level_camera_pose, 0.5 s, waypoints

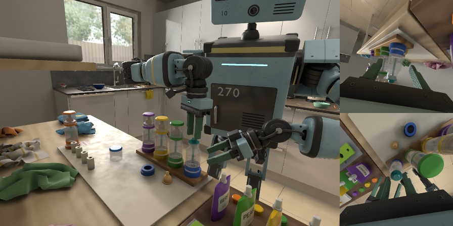R 85 208 550, 0 100 -1, -43 1 90, 33. L 146 279 537, -84 51 17, -21 -1 -98, 72. Base. Camera 380, 1 25 97, 100 -3 0
R521552388500600499457501590033 L536570384416551517479499402072 B500500500

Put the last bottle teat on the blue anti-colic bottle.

R504567382500600499437501578033
